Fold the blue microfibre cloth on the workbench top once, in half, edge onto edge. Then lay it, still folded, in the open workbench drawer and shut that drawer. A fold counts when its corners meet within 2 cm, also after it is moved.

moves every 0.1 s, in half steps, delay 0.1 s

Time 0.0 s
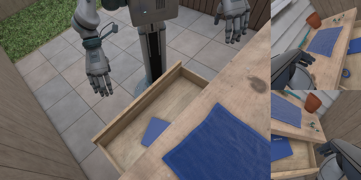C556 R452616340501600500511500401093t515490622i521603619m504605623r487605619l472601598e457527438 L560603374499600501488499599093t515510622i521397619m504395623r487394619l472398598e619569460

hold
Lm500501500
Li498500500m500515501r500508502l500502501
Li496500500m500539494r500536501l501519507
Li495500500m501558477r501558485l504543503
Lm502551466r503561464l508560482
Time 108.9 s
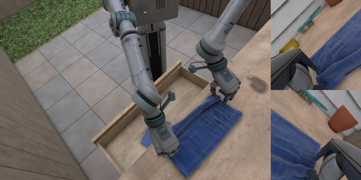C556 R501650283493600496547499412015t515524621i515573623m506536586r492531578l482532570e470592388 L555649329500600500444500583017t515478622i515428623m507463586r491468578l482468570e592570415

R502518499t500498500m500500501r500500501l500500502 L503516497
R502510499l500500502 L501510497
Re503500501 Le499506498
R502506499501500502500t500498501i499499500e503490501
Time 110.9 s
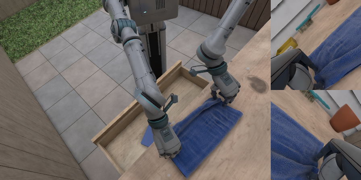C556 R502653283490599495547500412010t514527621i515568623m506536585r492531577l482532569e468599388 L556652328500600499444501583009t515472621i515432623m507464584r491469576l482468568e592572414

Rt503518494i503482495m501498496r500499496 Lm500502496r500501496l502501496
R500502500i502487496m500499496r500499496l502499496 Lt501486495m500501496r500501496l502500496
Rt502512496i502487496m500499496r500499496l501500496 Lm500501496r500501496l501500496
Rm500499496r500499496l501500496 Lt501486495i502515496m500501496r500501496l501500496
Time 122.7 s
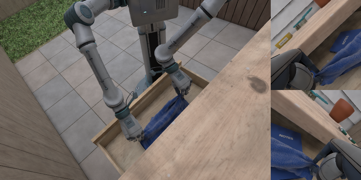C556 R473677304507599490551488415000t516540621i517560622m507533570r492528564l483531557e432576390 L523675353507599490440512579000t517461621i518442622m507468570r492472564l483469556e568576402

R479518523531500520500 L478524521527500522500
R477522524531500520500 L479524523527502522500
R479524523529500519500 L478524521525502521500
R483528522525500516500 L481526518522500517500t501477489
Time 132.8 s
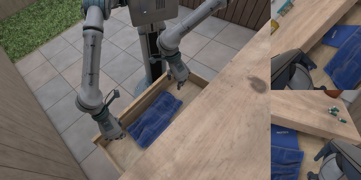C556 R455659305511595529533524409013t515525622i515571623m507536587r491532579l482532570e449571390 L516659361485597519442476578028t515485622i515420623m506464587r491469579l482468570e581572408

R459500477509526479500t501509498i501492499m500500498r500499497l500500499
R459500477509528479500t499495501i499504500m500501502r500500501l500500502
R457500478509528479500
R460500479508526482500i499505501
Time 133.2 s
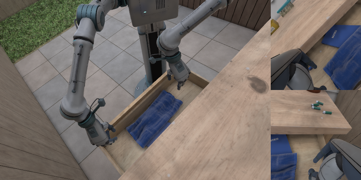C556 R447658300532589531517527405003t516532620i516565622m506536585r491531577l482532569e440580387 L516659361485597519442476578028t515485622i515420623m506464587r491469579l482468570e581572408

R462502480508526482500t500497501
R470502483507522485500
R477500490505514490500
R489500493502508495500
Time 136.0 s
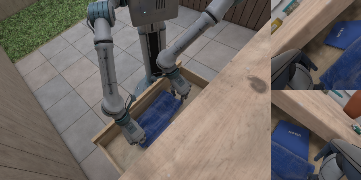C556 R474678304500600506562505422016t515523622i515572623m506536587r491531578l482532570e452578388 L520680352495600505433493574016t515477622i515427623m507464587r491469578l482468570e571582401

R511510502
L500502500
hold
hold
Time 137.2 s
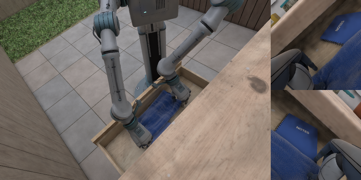C556 R478689304497600504568505427016t515523622i515572623m506536587r491531578l482532570e454588386 L521690350496600504431495572017t515477622i515427623m507464587r491469578l482468570e568589399

hold
R500502500
L500500500
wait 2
R500504500 L499502498
R503506501t501500500 L499504498
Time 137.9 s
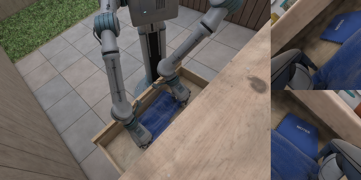C556 R478689304497600504568505427016t515523622i515572623m506536587r491531578l482532570e454589386 L521691350496600504431495572017t515477622i515427623m507464587r491469578l482468570e567590399

hold
R500504500
L500502500
hold
Rt501505500i501491499 Lt500496500i501510499
hold
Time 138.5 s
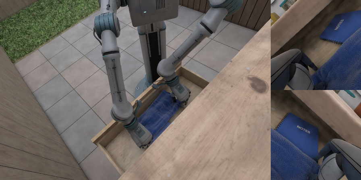C556 R478690304497600504568505427016t515523622i515572623m506536587r491531578l482532570e454589386 L521692350496600504431495572016t515477622i515427623m507464587r491469578l482468570e567590399

Lt500496500
Rt500505500i500498500 Lt500496500i500502500
Rt500505500 Lt500496500
Rt500506500 Lt500496500
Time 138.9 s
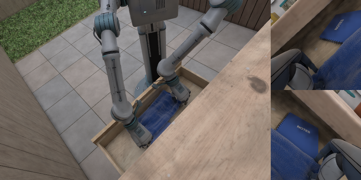C556 R478690304497600504568505427009t515526622i516563622m506536587r491531578l482532570e454589386 L521692350496600504431495572008t515473622i516436622m507464587r491469578l482468570e567590399

Rt500506500i500497500 Lt500495500i500503500
Rt501507499i501496499 Lt500495500i500505499
Rt501507499i501495499 Lt500495500
Rt500507499 Lt500495500i501504499
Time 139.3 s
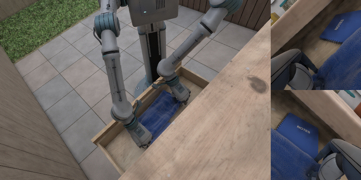C556 R478689304497600504568505427004t515530623i516561622m506536587r491531578l482532570e454589386 L521692350496600504431495572003t515469622i516438622m507464587r491469578l482468570e567590399

Ri499504501 Lt500495500
Rt500501500i499504501 Lt500495500i499496501
Lt500494499
Rt501499500i501496500 Lt500494500
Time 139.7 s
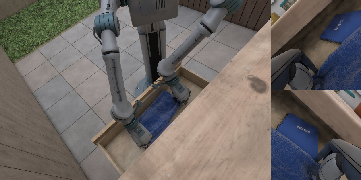C556 R478690304497600504568505427001t514534622i516562622m506536587r491531578l482532570e454589386 L521692350496600503431495572000t515465623i516441622m507464587r491469578l482468570e567590399

Lt500494499i500503499
Ri501495499
Ri500495499 Lt500494499
Li499497501
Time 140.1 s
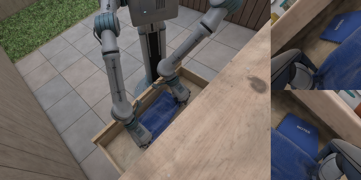C556 R478690304497600504568505427000t515533622i517559622m506536587r491531578l482532570e454589386 L521692350496600504431495572000t515461623i516439622m507463587r491469578l482468570e567590399

Li499496501
R500506500i501496499 Lt500493499
Ri501496499 Li500502500
Ri501496499 Lt500493499i501504499
Ri500496499 Lt500492498i501505499
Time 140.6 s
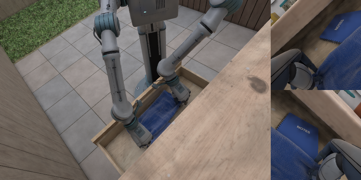C556 R478690304497600504568505427000t515533622i517554621m506536587r491531578l482532570e454589386 L521691350496600503431495572000t515460624i515436622m506463587r491469578l482468570e567590399

Ri500496499
Rt501505499 Lt500495498i499498500
Rt502514496i502489496m500499497r500499496l501500498 Lt500496498
Rt503522492i504481492m500498496l501499496
Rt503524490i504479490m500498496r500499496l502499496 Lt500497499i500498501
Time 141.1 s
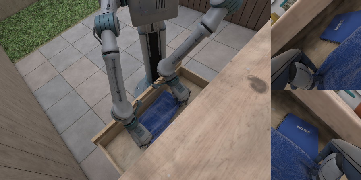C556 R478690304497600504568505427000t515533622i517552620m506536587r491531578l482532570e454589386 L521691350496600504431495572000t515460624i516437622m506463587r491469578l482468570e567590399

Rt503524490i504479490m500498496r500499496l502499496 Lt500497499i500495501
Rm500498496r500499496l502500496 Lt501488495i501503499m500502498r500501498l501500499
Rm500498496r500499496l501499496 Lt502479491i502514497m500502496r500501496l501501497
Rt503524490m500499496r500499496l501499496 Lt503474487i503521494l502501496
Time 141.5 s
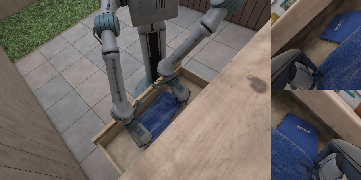C556 R478690304497600504568505427000t515535622i518551620m506533581r492530573l484531563e454589386 L521692350496600504431495572000t516458622i516436622m506463587r491469578l482468570e567590399

Rm500499496r500499496l500500497 Lt502477489m500502496r500501496l502501496
Rm500499496r500499496 Lm500502496r500501496l502500496
Rm500499496r500499496l500500498 Lm500502496r500501496l501500496
Rm500499496r500499496l500500498 Lm500502496r500501496l501501496
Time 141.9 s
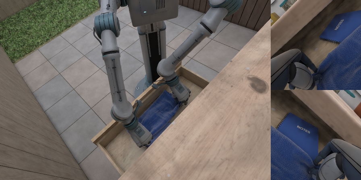C556 R478690304497600504568505427000t515535622i518551620m507532576r492528569l484530559e454589386 L521692350496600503431495572000t516456622i516438622m506463584r492470573l483469564e567590399

Rr500500496l500501498 Lm500502496r500501496l501501496
Rm500500497 Lm500502496r500501496
Lm501501496r500501496
Rm500501498r500501498 Lm501501496r500501496l500499499
Rr500501498 Lm501501496r500500496l500499499
Lm500501496l500499499
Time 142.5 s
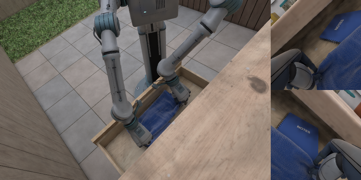C556 R478690304497600504568505427000t515535622i518551620m507532570r492529565l483531556e454589386 L521692350496600503431495572000t516456622i516438622m507463580r492472567l483470558e567590399

Lm500501496r500500497l500499499
Lm500501496r500500497
Lm500501496
Lm500501496r500499498
hold
Lm500501497
hold
Lm501502498
hold
Lm500502498
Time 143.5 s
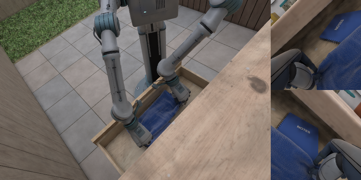C556 R478690304497600504568505427000t515535622i518551620m507532570r492529564l483531556e454589386 L521692350496600503431495572000t516455622i516437622m507465574r492471564l483469556e567590399

Lm500501497
Lm500501497
R500500500 L499498498
R500496500 L499494498m500501498
R502486499i504478489 L500484500
R500476500 L500476500
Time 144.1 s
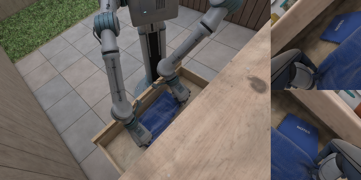C556 R478689304497600504568505427000t515535622i518551620m507532570r492529564l483531556e454588386 L521691350496600504431495572000t516455622i516437622m507466572r492471564l483469556e567590399

R500470500 L500472500
R500472500 L500474500
R500482500 L500480500
R499488498e510492503 L499488498
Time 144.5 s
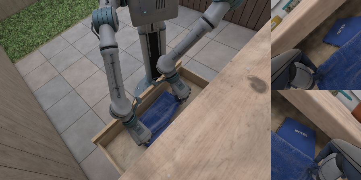C556 R478683304497600504568505426000t515535622i518552620m507532570r492529564l483531556e454584386 L521685350496600503431495572000t516455622i516437622m507466572r492471564l483469556e568586400

Re509498501 L500496500
hold
L500500500
R500500500
hold
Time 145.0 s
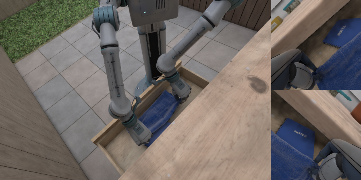C556 R478682304497600504568505427000t515535622i518552620m507532570r492529564l483531556e455583387 L521684350496600504431495572000t516455622i516437622m507466572r492471564l483469556e569585400

hold
R498490501 L498490501
R494480502 L496476501
R489464504 L492456501
R485450506 L487440501e503468507
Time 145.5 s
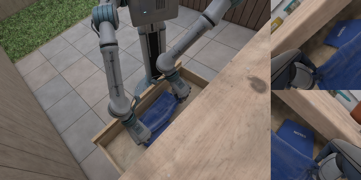C556 R478680304497600504568505426000t515535622i518552620m507532570r492529564l483531556e455581387 L520682350496600504431495572000t516455622i516437622m507466572r492471564l483469556e569583401

R481438507 L483430500e504466509
R478434508 L481426501
R474430504 L478424500
R469428503 L474424499
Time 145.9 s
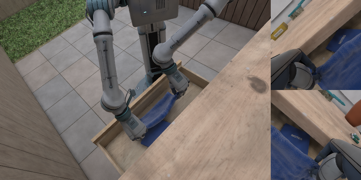C556 R474668305497600503568505427000t515535622i518552620m507532570r492529564l483531556e453570390 L517667351496600503431495572000t516455622i516437622m507466572r492471564l483469556e569575403

R467428504 L471426498
R467426502 L469426497500498500500
R467430502 L471430496
R470438501e497472516 L475438497
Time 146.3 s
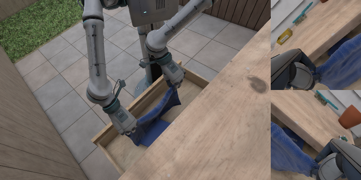C556 R467651306497600503568504427000t515535622i518552620m507532570r492529564l483531556e449560395 L511651350497600503431495572000t516455622i516437622m507466572r492471564l483469556e566567405

R479454501503500501500e504482511 L480454499
R487470501e499488509 L489470500
R494488500 L496486500
hold
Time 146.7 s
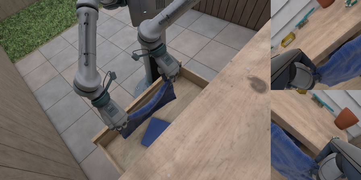C556 R462641306497600504568505427000t515535622i518552620m507532570r492529564l483531556e449556397 L507640350497600503431495572000t516455622i516437622m507466572r492471564l483469556e563562407

R500500500
hold
hold
hold
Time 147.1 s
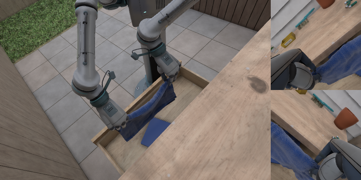C556 R462640306497600504568506427000t515535622i518552620m507532570r492529564l483531556e448556398 L507640350497600504431495572000t516455622i516437622m507466572r492471564l483469556e563562407

hold
hold
hold
hold
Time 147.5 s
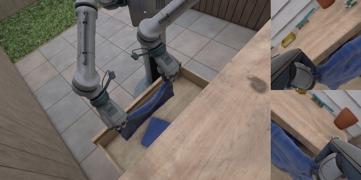C556 R462640306497600504568506427000t515535622i518552620m507532570r492529564l483531556e448556398 L507640350497600503431495572000t516455622i516437622m507466572r492471564l483469556e563562407

hold
hold
hold
hold
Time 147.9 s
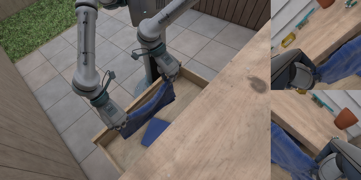C556 R462640306497600504568506427000t515535622i518552620m507532570r492529564l483531556e448556398 L507640350497600504431495572000t516455622i516437622m507466572r492471564l483469556e563562407

hold
hold
hold
hold
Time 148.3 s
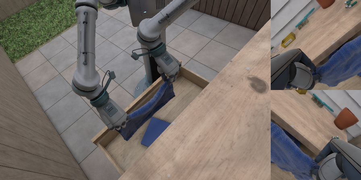C556 R462640306497600504568506427000t515535622i518552620m507532570r492529564l483531556e448556398 L507640350497600503431495572000t516455622i516437622m507466572r492471564l483469556e563562407

hold
hold
hold
hold
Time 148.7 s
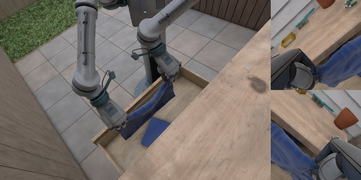C556 R462640306497600504568506427000t515535622i518552620m507532570r492529564l483531556e448556398 L507640350497600503431495572000t516455622i516437622m507466572r492471564l483469556e563562407

hold
hold
hold
hold
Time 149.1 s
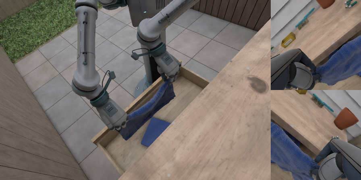C556 R462640306497600504568506427000t515535622i518552620m507532570r492529564l483531556e448556398 L507640350497600503431495572000t516455622i516437622m507466572r492471564l483469556e563562407

hold
hold
hold
hold
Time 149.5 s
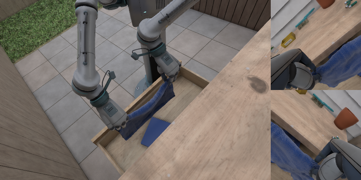C556 R462640306497600504568506427000t515535622i518552620m507532570r492529564l483531556e448556398 L507640350497600503431495572000t516455622i516437622m507466572r492471564l483469556e563562407

hold
hold
hold
hold
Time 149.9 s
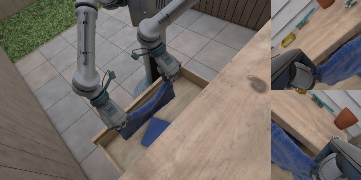C556 R462640306497600504568506427000t515535622i518552620m507532570r492529564l483531556e448556398 L507640350497600503431495572000t516455622i516437622m507466572r492471564l483469556e563562407

hold
hold
hold
hold
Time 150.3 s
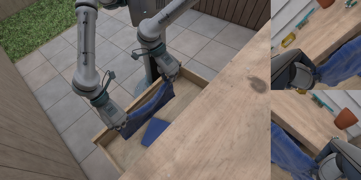C556 R462640306497600504568506427000t515535622i518552620m507532570r492529564l483531556e448556398 L507640350497600503431495572000t516455622i516437622m507466572r492471564l483469556e563562407

hold
hold
hold
hold
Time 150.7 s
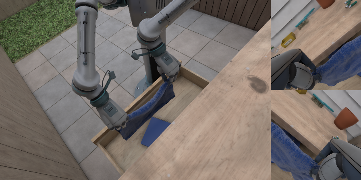C556 R462640306497600504568506427000t515535622i518552620m507532570r492529564l483531556e448556398 L507640350497600503431495572000t516455622i516437622m507466572r492471564l483469556e563562407

hold
hold
hold
hold
R492504507 L490506508
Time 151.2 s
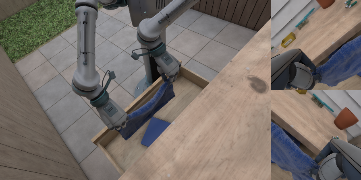C556 R462640306497600504568506427000t515535622i518552620m507532570r492529564l483531556e448556398 L507640350497600503431495572000t516455622i516437622m507466572r492471564l483469556e563562407

R485510516 L482512520
R476516526 L470518533
R470518533 L460522541
R466522534 L458524542
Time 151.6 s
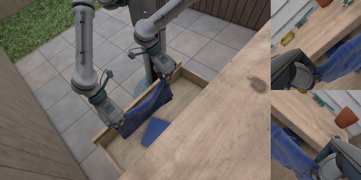C556 R458643311496600504568506427000t515535622i518552620m507532570r492529564l483531556e446554399 L502643355497600503431495572000t516455622i516437622m507466572r492471564l483469556e561562406

R471524530 L463528538
R480532520 L476536526
R491540510 L488542513
R502544499499500498500 L502544499
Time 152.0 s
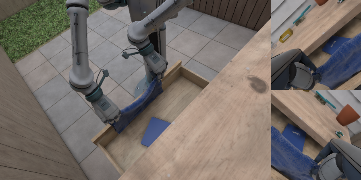C556 R452649316496600504568505427000t515535622i518552620m507532570r492529564l483531556e441552401 L495650362497600503431495572000t516455622i516437622m507466572r492471564l483469556e555564405

R509544490497500497500 L510544488497500499500
R514542482494500496500e497532480 L518544480497500497500
R521540477493500494500 L523542476493502494500
R526536473493500494500 L528538472493500494500
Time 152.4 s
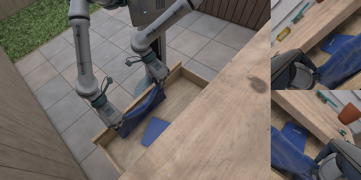C556 R455659314499600501568502427000t515535622i518552620m507532570r492529564l483531556e439558397 L498659359499600502431498572000t516455622i516437622m507466572r492471564l483469556e554570403

R528536472491500493500 L532536466493500492500
R528538468491500493500 L533538464491500493500
R528540468491500493500 L534540466490500491500
R530540467490500491500 L533540464490500491500
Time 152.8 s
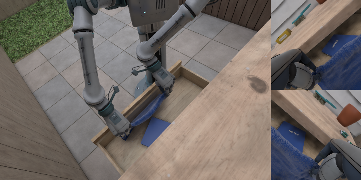C556 R461667307504600496568494427000t515535622i518552620m507532570r492529564l483531556e438566392 L505668352504600495431506572000t516455622i516437622m507466572r492471564l483469556e553574401

R530542467490500491500 L533540464490500491500e499530492
R529542470490500491500 L532540466490500491500
R527542470488500490500 L531540469490500491500
R525540471488500490500 L528538472490500491500
